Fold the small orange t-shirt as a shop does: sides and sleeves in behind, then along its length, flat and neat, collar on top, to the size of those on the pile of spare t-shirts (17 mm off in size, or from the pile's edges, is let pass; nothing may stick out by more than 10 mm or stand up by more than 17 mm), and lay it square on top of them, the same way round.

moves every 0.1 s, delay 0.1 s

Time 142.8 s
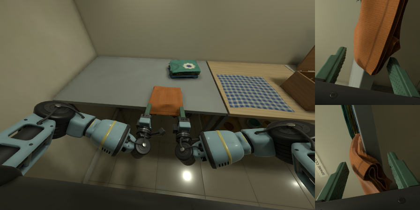C549 R533612336506507600499600493064e596571278 L491613340514507599499600493066e417571296 E506549

R499491499 L500491498
R499490499500500500494 L500491498500500500489
R499491498 L500491498
R499492497 L500492498500500500497
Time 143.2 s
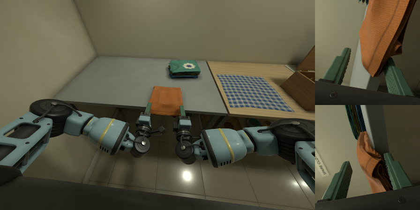C549 R532608335506507600499600493053e597570279 L491610339514507599499600493053e416569296 E506549

R499494497 L501494497
R500496498 L501496497
R500498499
R500499500500500500497 L500499500
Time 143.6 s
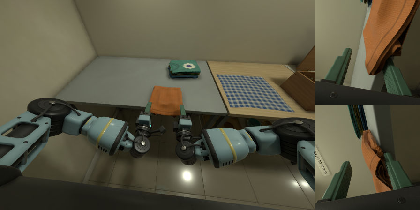C549 R532606334506507600499600493053e598569279 L491607338514508599499600493050e416568296 E506549

hold
hold
hold
hold
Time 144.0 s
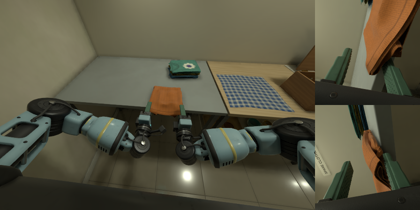C549 R532606334506507600499600493050e598569279 L491607338514508599499600493050e415568296 E506549

R498501500 L501501500
R497502500500499500500 L503502499
R495503500 L505503499500501500500
R495503500500498500500 L505502500501502500500
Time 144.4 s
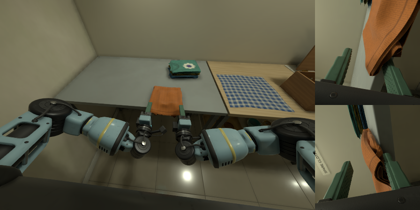C549 R531606334505507600499600493050e598569279 L492607338514508599499600492050e416568296 E506549

R494502501e496498503 L505502500500502500500
R493501501500498500500 L506501499500502500500
R492501500500498500500 L507501499500502500500e505498502
R493501500500498500495 L507501498500502500494
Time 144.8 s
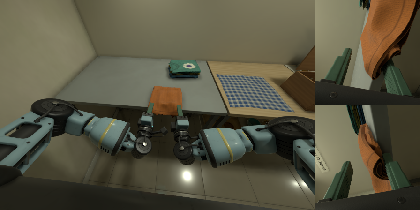C549 R528607335503507600500600493050e596569280 L494608338517507598499600493050e417569296 E506549

R494500499500498500500 L507500498500502499500
R494500499500498501493 L506500497500502499491
R494500498 L505499498
R496499498500499500500 L503499498500501500500
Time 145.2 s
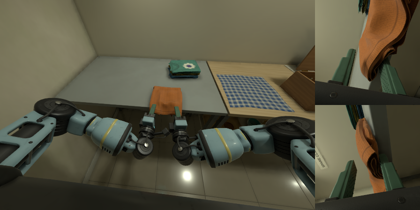C549 R525607334500507600499600493038e595569280 L497608337520507598500600493038e419569297 E506549

hold
hold
L501500500
hold
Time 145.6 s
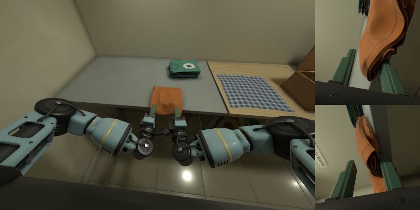C549 R525607334499507600499600493038e594569280 L498608337521507598500600493038e419569297 E506549

R500500500500500500494 L500500500500500500493
R500501499 L499501500
R500503498500501500487 L500503500500499500488
R500504499 L500504500
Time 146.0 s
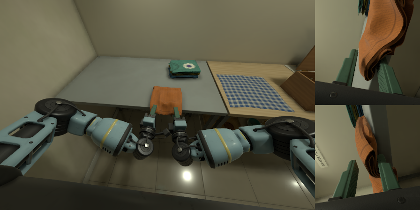C549 R525607334499507600499600493032e594569280 L498608337521507598500600493031e419569297 E506549

R500503500500500500490 L500503501500500500490
R500503500500500500492 L499503501500500500490
R500504499500500500496 L499504500500500500495
R500504500 L500504500
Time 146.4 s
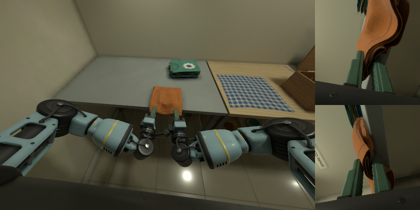C549 R525609333500507600499600493016e594571280 L497610337520507598500600493009e420570297 E506549

R501504500500500500493 L500504500500500500495
R501503500500500500495 L500503500
R501503500 L499503500
hold
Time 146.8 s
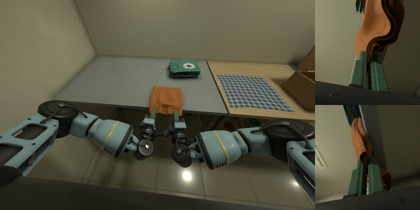C549 R525610333500507600499600493005e594571279 L497611337520507598500600493005e420571296 E506549

hold
hold
hold
hold
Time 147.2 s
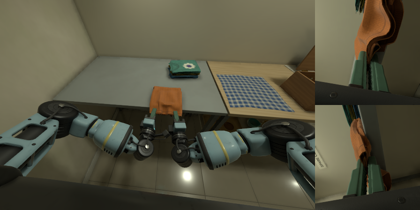C549 R525611333500507600499600493005e594572279 L497612337520507598500600493005e420571296 E506549

hold
hold
R500496500498500500500 L500496500498500501500
R500492500497501500500 L500492500496500501500
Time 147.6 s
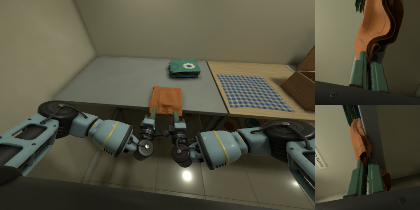C549 R525611333500507600499600493005e594572279 L497612337520507598500600493005e420571296 E506549

R500487500495501501500e503487503 L500487500495499501500e497487504
R501484501493501501500 L500484501493499501500e496484505
R502479504491501500500 L499480503491499501500e493480505
R502476504489501500500 L499477504489499501500
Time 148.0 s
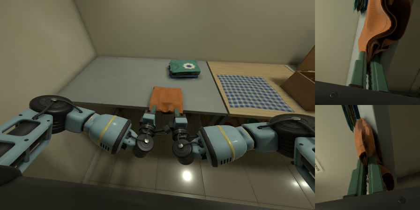C549 R525605334501517599498599483005e595567280 L497606337519517597498599483005e418566298 E506549

R501474505488501501500 L500475505488499501500
R501476506488500502500 L500476505488500502500
R501476508488500501500 L501477507488500502500
R501476509487500501500e506474502 L500477509487500501500e494474503
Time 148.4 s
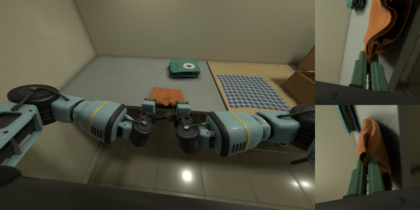C549 R526594336501534594497594466005e599558281 L497595340517533593496594467005e414557299 E506549

R502477512487500501500e505473502 L500477512486500501500e495472502
R503478514487500501500e504475501 L501477513487500501500e496475501
R502479515487500501500 L501479515487500501500e499476501
R503479517487500502500 L501480516487500502500e500479501
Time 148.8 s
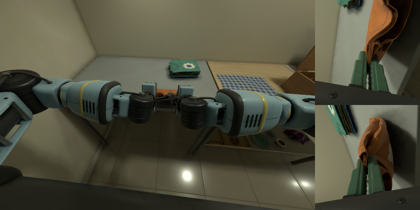C549 R527585341501549587496587451005e602547282 L497586344516549586495587451005e413546300 E506549

R503480517488500502500 L501481516487500502500e500482500
R503481517488500501500 L501482516487501501500e502483500
R502483518488500501500 L502482518488500501500
R502484520488500501500 L502485519488500501500
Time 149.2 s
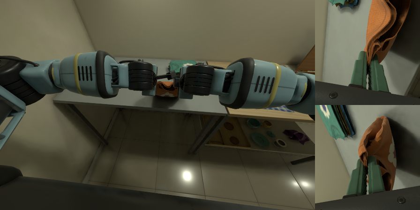C549 R528575349499566575494575434005e601538282 L497577353515567573493574433005e413537300 E506549

R503483522488500501500 L502484521488500501500
R503486522488500501500 L501486522488500501500
R503488522489500501500 L502487522489500501500
R503489523490500501500 L501489522490500501500
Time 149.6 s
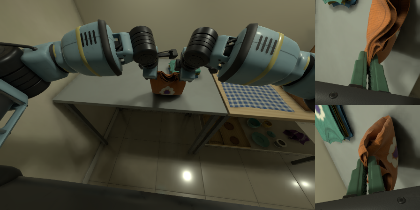C549 R529569358498579561493561421005e596533284 L498570362514579560492561421005e418532301 E506549

R504491523491500501500 L501491522490500501500
R503492523491500501500 L502492522491500501500
R503494521492501501500 L502493520493500501500
R503495518494501500500 L501495518494500501500
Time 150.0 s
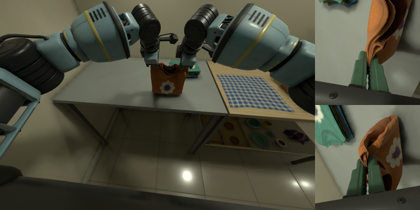C549 R530565367497586550492550414005e587531288 L499567371513586549492550414005e428530303 E506549

R502496514496500500500 L500497514495500500500
R501498509497500500500 L501498509497500500500
R501499504 L501499504
hold
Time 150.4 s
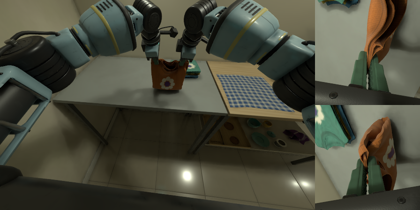C549 R531564374496590544491543410005e579529289 L499565377512590542491543410005e436529303 E506549

R501500500
hold
hold
hold
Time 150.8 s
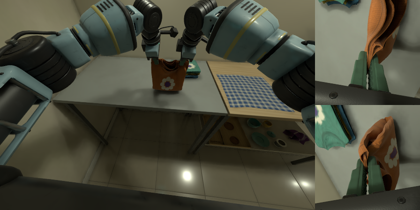C549 R531563374497590544491543410005e578529289 L499565377512590543491544411005e436529303 E506549

hold
hold
hold
hold
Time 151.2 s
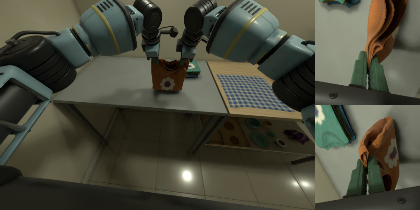C549 R531563374497590544491543410005e578529289 L499565377512590543491544411005e436529303 E506549

hold
hold
hold
hold
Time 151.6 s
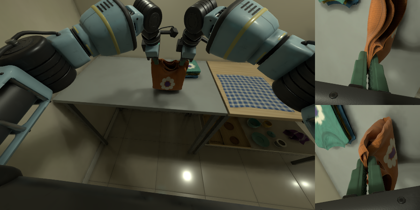C549 R531564374497590544491543410005e578529289 L499565377512590543491544411005e436529303 E506549

hold
hold
hold
hold
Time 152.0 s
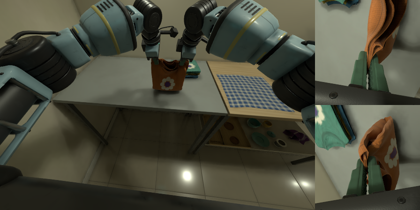C549 R531564374497590544491543410005e578529289 L499565377512590543491544411005e436529303 E506549

hold
hold
hold
hold
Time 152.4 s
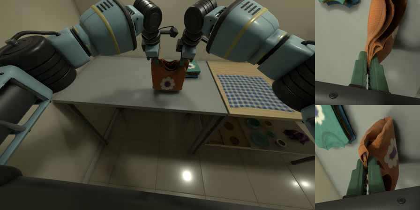C549 R531563374497590544491543410005e578529289 L499565377512590543491544411005e436529303 E506549

hold
hold
hold
hold
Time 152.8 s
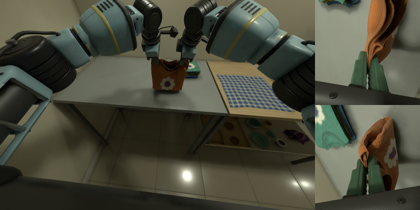C549 R531563374497590544491543410005e578529289 L499565377512590543491544411005e436529303 E506549

hold
hold
hold
hold
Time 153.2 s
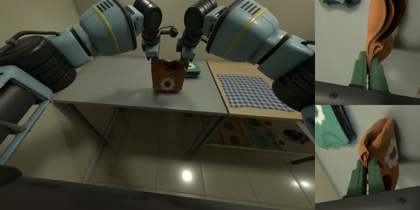C549 R531564374497590544491543410005e578529289 L499565377512590543491544411005e436529303 E506549

hold
hold
hold
hold
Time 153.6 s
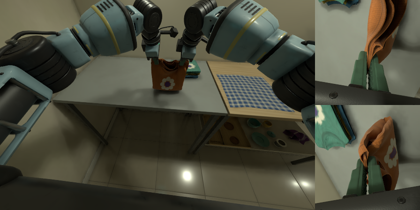C549 R531564374497590544491543410005e578529289 L499565377512590543491544411005e436529303 E506549

hold
hold
hold
hold
